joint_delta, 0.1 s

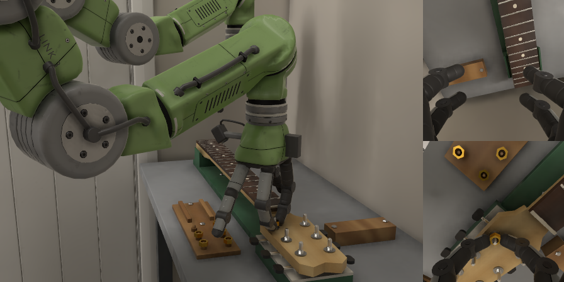R joints -28 -7 21 95 126 140 109, 397 -32 923, 0 -1 -100, 71 70 0, 126, tips 18 -104 128, 18 104 128, -18 14 145, -18 -11 144. L joints 28 3 46 65 119 149 76, 482 413 1015, 0 0 -100, -97 26 0, 66, tips 19 41 146, 18 -41 146, -18 -41 146, -18 41 146. Torso joints 844. Base. Camera 159 -706 1222, 22 94 -24, 97 -23 0

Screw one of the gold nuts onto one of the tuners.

R502534460506501505769500t500500500i500499500m500495499r500507498 L500501500499500500500501t500500500i500499500m500499500r500501500 B500500500
